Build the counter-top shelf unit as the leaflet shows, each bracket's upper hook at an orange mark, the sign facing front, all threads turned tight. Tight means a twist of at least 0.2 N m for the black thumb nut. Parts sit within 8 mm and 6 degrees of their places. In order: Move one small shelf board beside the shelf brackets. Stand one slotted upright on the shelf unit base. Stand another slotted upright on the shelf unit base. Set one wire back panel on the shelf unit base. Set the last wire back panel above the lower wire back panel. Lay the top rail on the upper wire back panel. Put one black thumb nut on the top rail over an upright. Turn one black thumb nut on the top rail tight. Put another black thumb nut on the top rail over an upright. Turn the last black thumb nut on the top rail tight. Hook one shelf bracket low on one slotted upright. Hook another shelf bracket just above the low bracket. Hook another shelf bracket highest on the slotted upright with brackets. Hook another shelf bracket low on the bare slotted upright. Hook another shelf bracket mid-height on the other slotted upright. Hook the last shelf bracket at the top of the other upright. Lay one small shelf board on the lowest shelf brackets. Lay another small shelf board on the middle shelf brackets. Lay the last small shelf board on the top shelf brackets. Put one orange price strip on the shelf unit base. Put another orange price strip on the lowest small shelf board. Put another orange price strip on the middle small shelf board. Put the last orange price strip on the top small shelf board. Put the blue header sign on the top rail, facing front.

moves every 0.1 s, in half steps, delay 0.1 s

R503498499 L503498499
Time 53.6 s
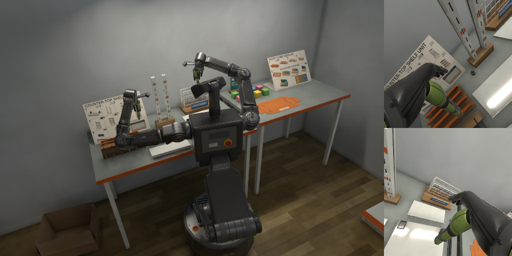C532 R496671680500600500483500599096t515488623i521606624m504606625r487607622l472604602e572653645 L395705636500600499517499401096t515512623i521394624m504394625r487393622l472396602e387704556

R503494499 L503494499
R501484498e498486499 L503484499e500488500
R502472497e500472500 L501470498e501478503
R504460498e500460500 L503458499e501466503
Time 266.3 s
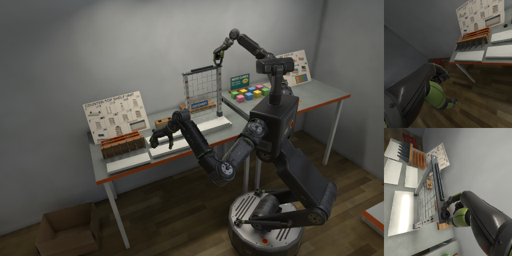C532 R537645694499600500402499519000t502538625i528561626m507544570r490541563l479541556e619641673 L452681509492600503592509463056t515489624i521418625m504417625r487418622l473415609e518677448

Rt511507499i495492497
Rt511507498i494492496
Rt512508497
Rt512509497i493491496
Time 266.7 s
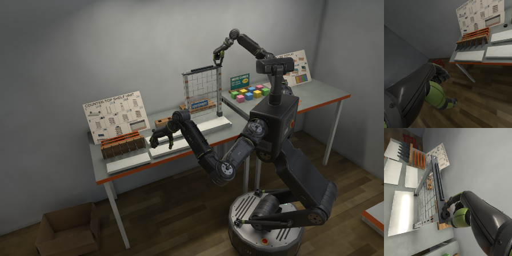C532 R537645694499600500402499519003t503536624i525563625m507544570r490541563l479541556e619641673 L452681509492600503592509463056t515489624i521418625m504417625r487418622l473415609e518677448

Rt513509497i493491497
Rt514510497
Ri495489497
Rt513513496
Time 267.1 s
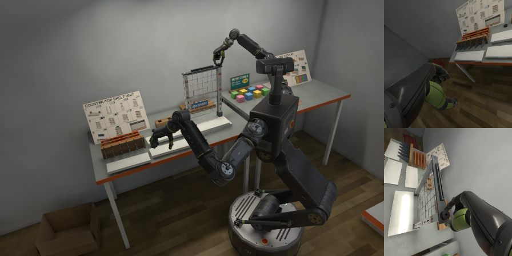C532 R537645694499600500402499519006t508533624i518564625m507544570r490541563l479541556e619641673 L452681509492600503592509463056t515489624i521418625m504417625r487418622l473415609e518677448

Rt508510497i499491497
Rt507502499i499499499
Rt507495500i498506500
Ri498507500
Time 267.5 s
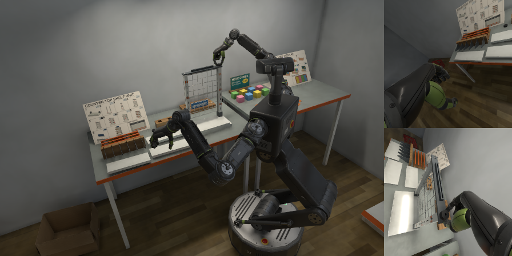C532 R537645694499600500402499519008t512531624i515565625m507544570r490541563l479541556e619641673 L452681509492600503592509463056t515489624i521418625m504417625r487418622l473415609e518677448

hold
Rt501498500i500503500
Rt499499500i501501500
Rt500501500i500499500
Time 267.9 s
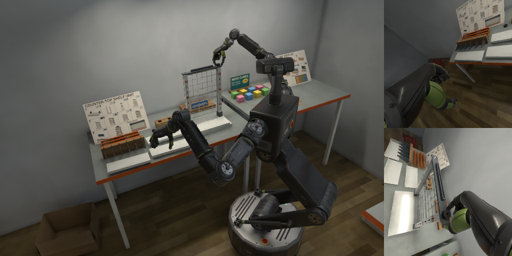C532 R537645694499600500402499519016t516527624i515571625m507544570r490541563l479541556e619641673 L452681509492600503592509463056t515489624i521418625m504417625r487418622l473415609e518677448

Rt500499500m500500501r500500501
Rt500498500i500498500m500500502r500500502l500499503
hold
Rm499500502r500500502l500498503
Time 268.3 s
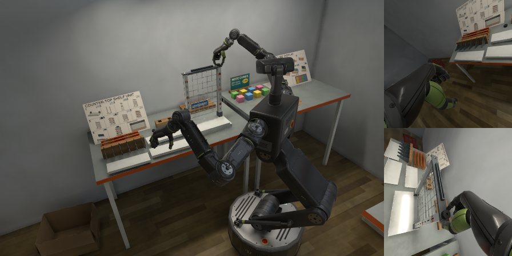C532 R537645694499600500402499519016t515526624i515570625m507544571r490541564l478540558e619641673 L452681509492600503592509463056t515489624i521418625m504417625r487418622l473415609e518677448

Rt500497500i500501500m499500502l500499501
R502486500500498500500t500494500i500504500r500499501
R502468500500496500500m500500502r500499501
R500466500500492500500i500503500l501500500
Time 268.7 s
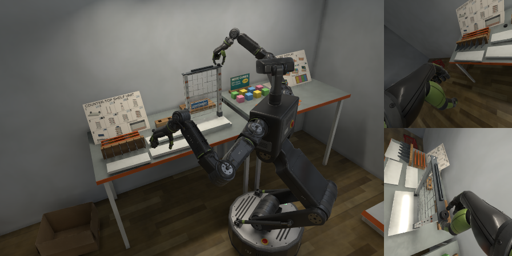C532 R537642694499600500402499517023t515521624i515573625m506544573r490540566l478539560e618639672 L452681509492600502592509463056t515489624i521418625m504417625r487418622l473415609e518677448

R496482500500486500500
R496496502500488502500
R500500502500494500500
R504500502500498500500
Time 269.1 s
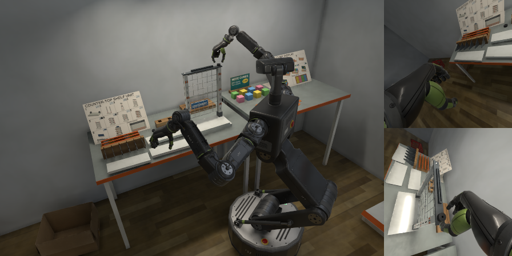C532 R536640694499600500400499510024t515520624i515574625m506544574r490540566l479539560e614638670 L452681509492600502592509463056t515489624i521418625m504417625r487418622l473415609e518677448

R504498500
hold
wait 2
Rt500496501i501506501m500499505
Rt500486502i502513502m499504523
